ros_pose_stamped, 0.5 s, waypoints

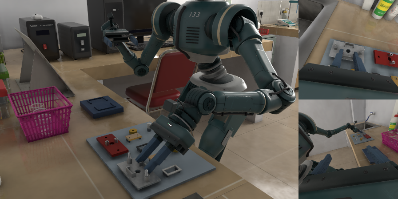R 338 -153 215, 12 97 -20, 99 -12 3, 110. L 597 454 36, 80 -1 -60, -1 -100 0, 32. Base. Camera 890 946 421, -49 -79 -36, -85 53 -1
right_pose: {position: {x: 0.3377, y: -0.1529, z: 0.2149}, orientation: {x: -0.574, y: -0.522, z: -0.478, w: 0.412}}
right_gripper: {position: 0.1100}
left_pose: {position: {x: 0.5975, y: 0.4541, z: 0.0365}, orientation: {x: 0.895, y: -0.007, z: 0.447, w: 0.002}}
left_gripper: {position: 0.0318}
base: {forward: 0.0000, left: 0.0000, turn_left: 0.000}

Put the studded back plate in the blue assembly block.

right_pose: {position: {x: 0.3377, y: -0.1522, z: 0.2148}, orientation: {x: -0.574, y: -0.522, z: -0.478, w: 0.412}}
left_pose: {position: {x: 0.5924, y: 0.4320, z: 0.0796}, orientation: {x: 0.895, y: -0.006, z: 0.447, w: 0.002}}
left_gripper: {position: 0.0218}
base: {forward: 0.0001, left: 0.0000, turn_left: 0.000}
